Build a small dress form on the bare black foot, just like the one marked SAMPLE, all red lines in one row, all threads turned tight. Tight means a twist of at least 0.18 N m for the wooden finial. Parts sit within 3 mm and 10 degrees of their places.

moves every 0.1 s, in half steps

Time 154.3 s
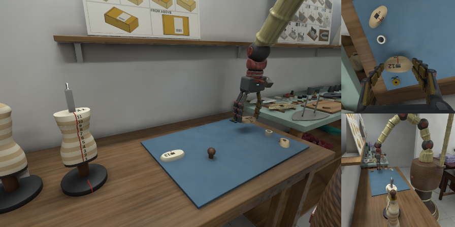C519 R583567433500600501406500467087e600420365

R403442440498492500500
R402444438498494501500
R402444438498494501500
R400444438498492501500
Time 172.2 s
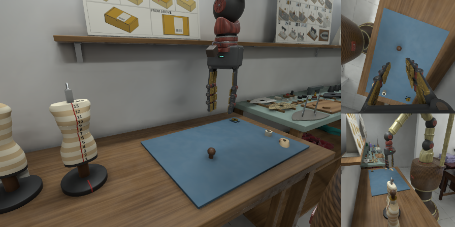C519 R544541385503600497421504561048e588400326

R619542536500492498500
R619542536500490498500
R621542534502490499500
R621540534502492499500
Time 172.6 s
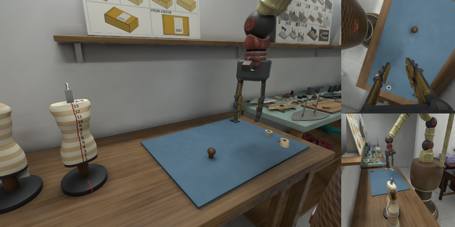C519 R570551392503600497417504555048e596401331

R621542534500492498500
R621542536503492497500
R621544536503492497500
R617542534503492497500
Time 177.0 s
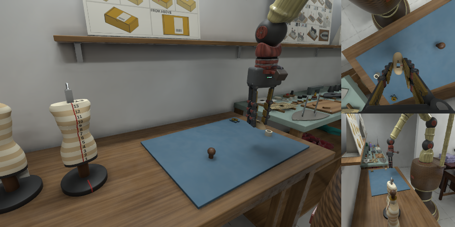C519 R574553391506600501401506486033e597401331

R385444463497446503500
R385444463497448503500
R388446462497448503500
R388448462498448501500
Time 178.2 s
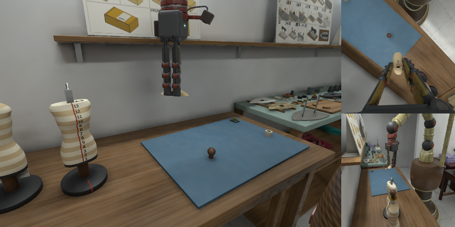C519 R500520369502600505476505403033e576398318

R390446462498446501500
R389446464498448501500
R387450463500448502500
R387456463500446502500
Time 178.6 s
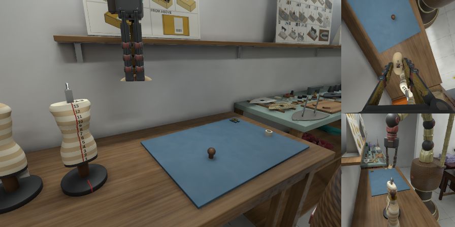C519 R475510361501600505516504401033e564402317

R386466461500444502500
R385478463499446504500
R397494466499452504500
R416508472500458502500
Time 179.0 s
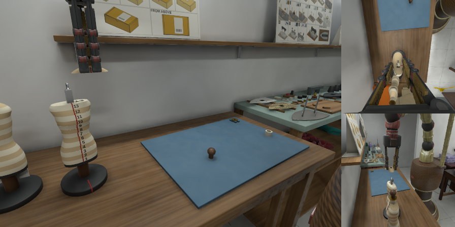C519 R450505353499600504553504415033e549410317

R443514481500470502500
R468516488500484502500
R489506495501494504500
R500500500
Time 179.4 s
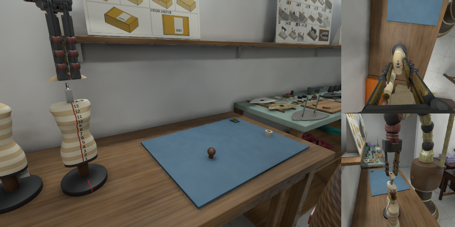C519 R441509351498600504565504424033e541415317

R504496501500500502500
hold
hold
R499502498
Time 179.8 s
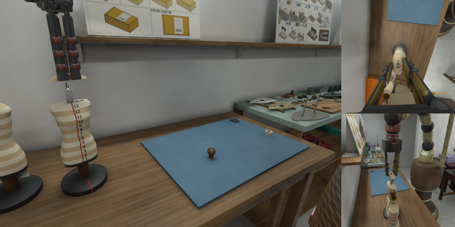C519 R441509351498600504565504424033e541416317

R495506495
R495512495
R500514498
R504518501
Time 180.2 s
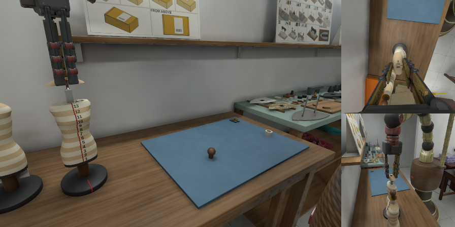C519 R439512350498600504565504424033e540417317

R504518501
R504520499
R502522499
R502528500
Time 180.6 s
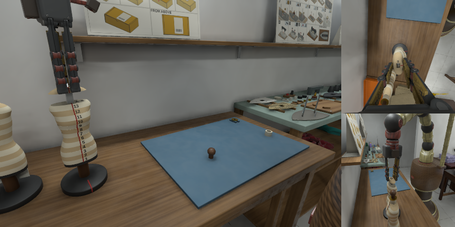C519 R440517350498600504565504424033e539418318

R502530500500500500512
R502522500
R502512499
hold
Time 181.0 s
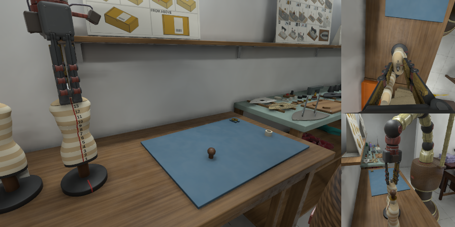C519 R440523350498600503565504424033e538420318

hold
hold
hold
hold
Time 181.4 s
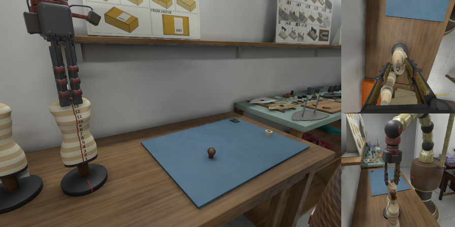C519 R440523350498600504565504424045e538420318

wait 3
R504496501
R506496501
hold
hold
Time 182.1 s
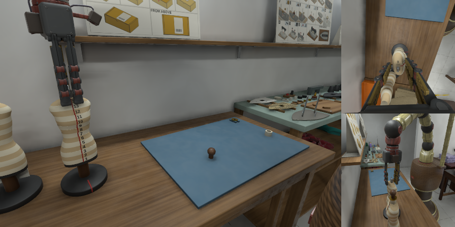C519 R440523350498600504565504424045e538420318

R504496499
hold
R504484499
R502464500
R504444501
R510434502
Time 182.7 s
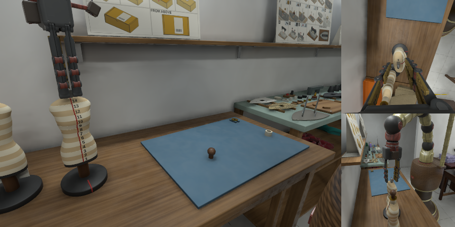C519 R440517350498600504565504424045e540418318

R527446508
R553472521
R582500536498500500500
R603518544
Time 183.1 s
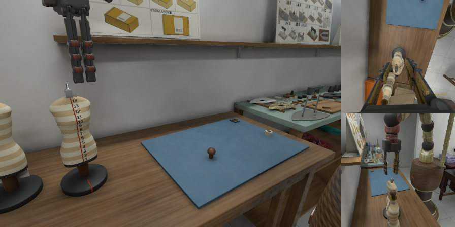C519 R450511355498600503565504424045e548411318

R614526549
R616530548
R614532547
R612536547
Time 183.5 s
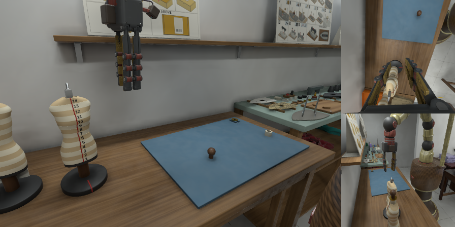C519 R475518365497600502565504424045e563404320

R612536547
R614536547499500496500
R614536549
R614536549
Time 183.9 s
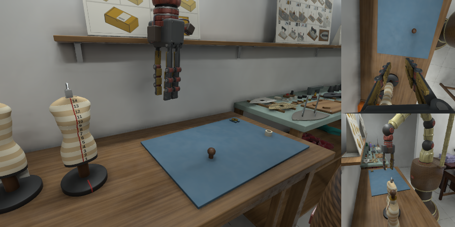C519 R499526375498600501565502424045e574401323

R614536547
R614538547
R612538549
R612538549
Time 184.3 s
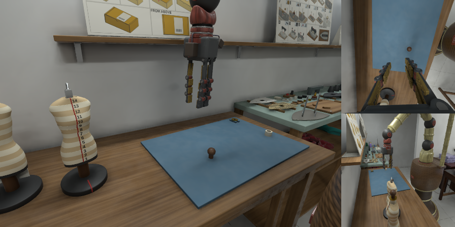C519 R523535385498600501565502424045e583400326

R612538549
R614538547
R614538549500500498500
R613538551
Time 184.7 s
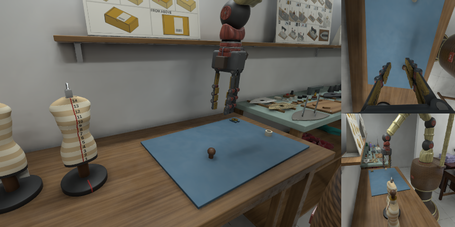C519 R547544395498600501565502424045e590401332

R614540549501500496500
R614538549
R612540549
R612540549
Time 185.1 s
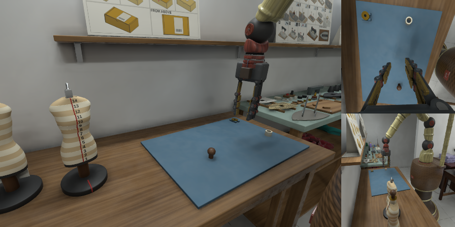C519 R571553405498600500565501424045e597404340

R612540549
R612540547501500496500
R603538544
R587536539
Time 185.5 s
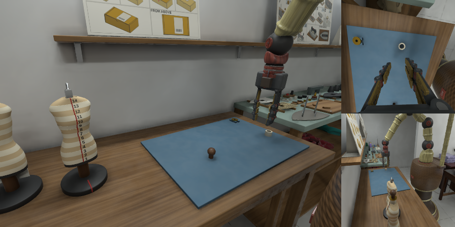C519 R595562415499600500565501424045e605410351

R567530530
R543522518
R521512509501500496500
R506504501
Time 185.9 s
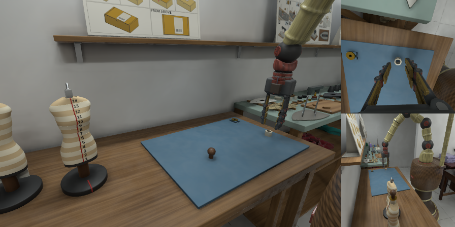C519 R605568419499600499565500424045e610414357

R500498500
R500496500
hold
hold
hold
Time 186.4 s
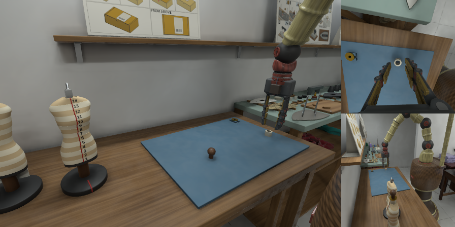C519 R605568420500600500565500424045e610414357

R497498497
R495498497
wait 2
R500496498
R500498498
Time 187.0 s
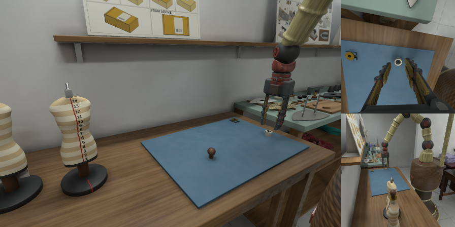C519 R605569419500600500565500424045e609415357

R500510498
R499524498
R499532498
R499530498500500500475
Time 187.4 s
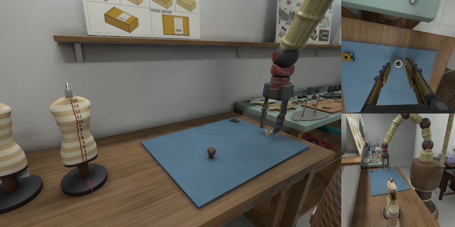C519 R605573420500600499565499424045e609417360

R499522498
R499512496
R501504496
R500498498
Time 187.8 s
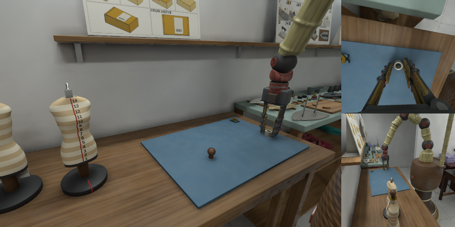C519 R605577419500600499565499424031e609420362

hold
hold
hold
R497478497
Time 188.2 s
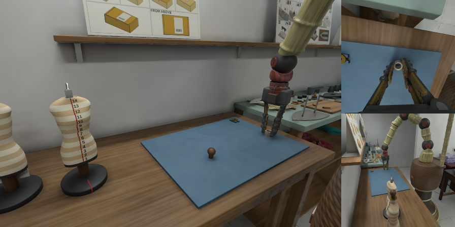C519 R605577419500600499565499424025e609420362

R487456493
R459444480
R430444467
R407446458
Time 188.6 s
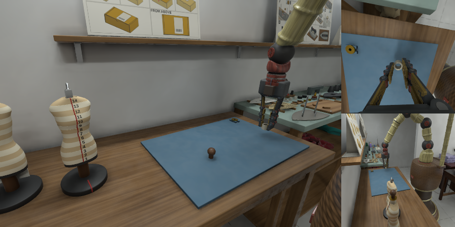C519 R596567416501600500565500424025e605413355

R398448454498500501500
R394450451
R392450452
R392452452
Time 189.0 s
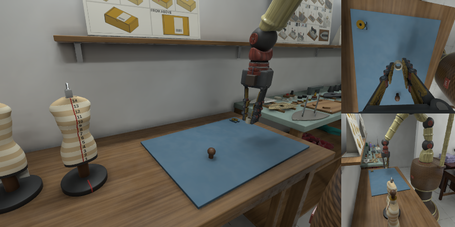C519 R574557407501600500565499424025e596406343

R392454452
R390454452
R391454450
R392454452
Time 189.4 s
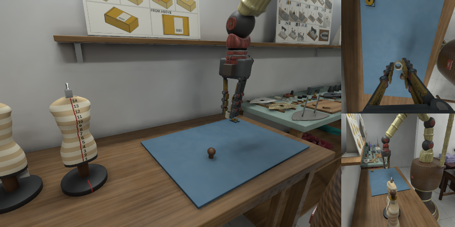C519 R550548397501600500565499424025e589403335

R392454452
R392454452
R394454453
R392454452
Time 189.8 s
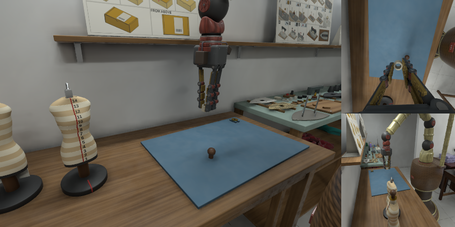C519 R527538387501600500565499424025e582401328

R392456452497500503500
R394454455
R394454453
R392454452
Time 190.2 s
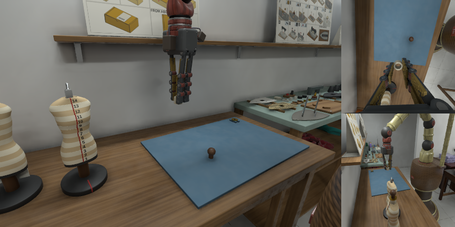C519 R503529377501600500565499424025e574401325

R392456452
R394454453
R394456453
R394456453
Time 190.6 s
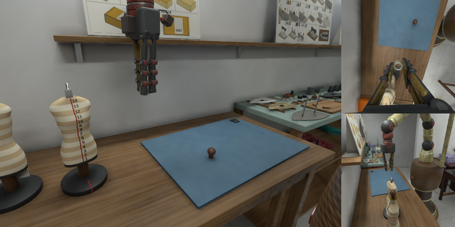C519 R479520367501600500565499424025e563404322

R394456453
R394456453
R396458453
R407464458
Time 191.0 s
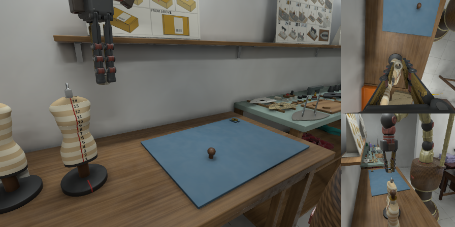C519 R456511357501600499565499424025e549411320

R422470465
R444482475
R467494484
R487498493
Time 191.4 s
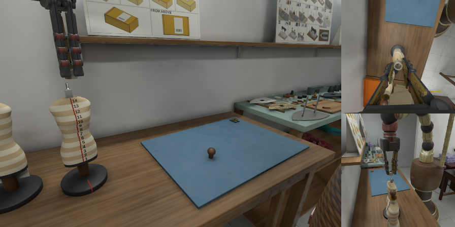C519 R442508352501600499565499424025e541417319

hold
hold
hold
hold
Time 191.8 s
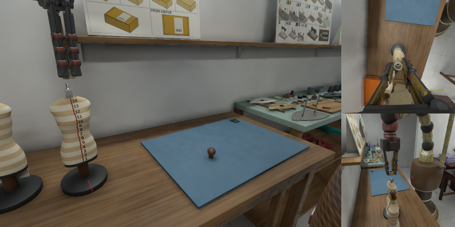C519 R441508351500600499565499424025e540417319

hold
hold
R506496501
hold
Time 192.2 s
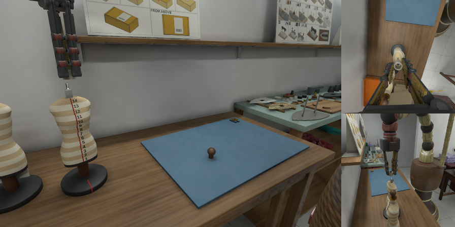C519 R441508352500600499565499424025e540417319

hold
R504498499
hold
R500498498
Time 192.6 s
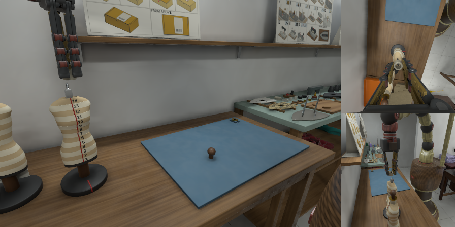C519 R442508352500600499565499424025e540417319

R495500495
R494506492
R495510495
R500512498
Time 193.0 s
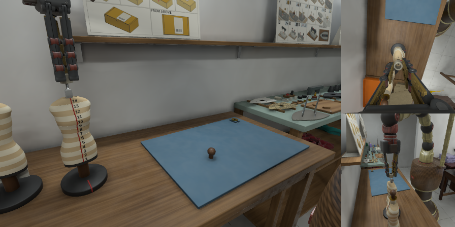C519 R440510351500600499565499424025e539418319

R502514499
R504516499
R504516499
R504518499
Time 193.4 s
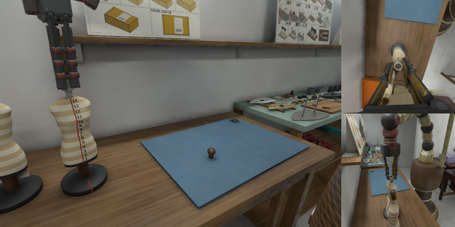C519 R440514351500600499565499424025e538419319

R502518499
R502518500500500500513
R502512500
R504506499
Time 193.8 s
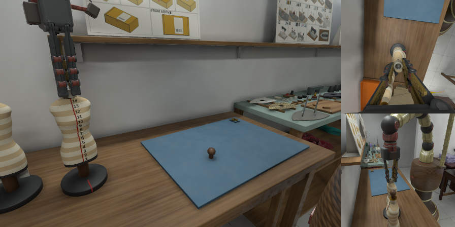C519 R440519350500600499565499424025e537421320

hold
hold
hold
hold
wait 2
